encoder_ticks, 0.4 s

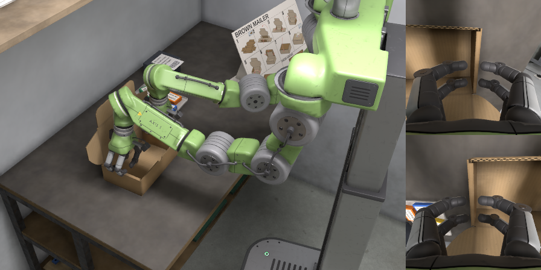R joints -21 8 56 45 41 -134 -13, 570 -54 83, 11 -12 -99, 16 98 -10, 17, tips 18 -18 130, 18 16 130, -18 16 130, -18 -16 130. L joints -8 15 46 50 45 -137 -42, 602 158 84, 7 11 -99, 15 98 12, 20, tips 18 18 130, 18 -18 131, -18 -18 131, -18 18 131. Torso joints 686. Base. Camera 11 1127 1202, 24 -71 -66, -95 -32 0
1814,2138,2690,2561,2510,527,1895,17,18,-18,130,18,16,130,-18,16,130,-18,-16,130,1961,2219,2573,2615,2561,484,1575,20,18,18,130,18,-18,131,-18,-18,131,-18,18,131,686,0,0,2048

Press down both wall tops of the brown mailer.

1816,2203,2683,2467,2558,477,1932,20,18,-17,130,18,18,131,-18,18,131,-18,-18,131,1958,2226,2573,2604,2562,475,1584,20,18,19,130,18,-18,131,-18,-18,131,-18,18,131,686,0,0,2048
